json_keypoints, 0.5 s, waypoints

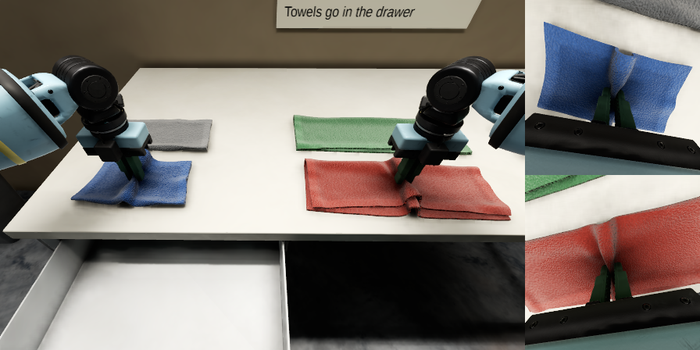R 588 -304 834, -1 1 -100, -6 -100 -1, 8. L 602 279 831, 0 0 -100, -1 -100 0, 9. Base. Head 0 46. Camera 223 0 1220, 70 0 -72, 0 -100 0
{"right": {"points": [589.4, -305.1, 954.1, 589.2, -290.2, 834.2, 587.5, -318.5, 834.1]}, "left": {"points": [601.4, 279.4, 951.1, 601.4, 264.7, 831.2, 601.8, 293.7, 831.1]}, "base": [0.0, 0.0, 0.000], "head": [0.000, 0.801]}

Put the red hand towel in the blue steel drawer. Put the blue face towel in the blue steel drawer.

{"right": {"points": [577.3, -298.5, 1134.3, 576.6, -288.0, 1014.3, 576.2, -308.8, 1014.3]}, "left": {"points": [583.1, 280.1, 1062.9, 583.2, 266.8, 943.0, 583.6, 292.6, 942.9]}, "base": [-0.1, 0.0, 0.000]}
